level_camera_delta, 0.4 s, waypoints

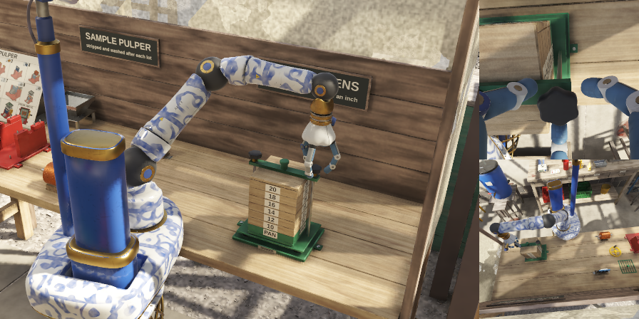R 237 791 1435, -1 100 2, 50 2 -87, 50, tips 0 -33 147, 29 16 146, -29 17 147. Base. Camera 1859, 1 47 88, 100 -3 0

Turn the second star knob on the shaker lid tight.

R500499500501398498499t500500500i500500500m500500500 B500500500
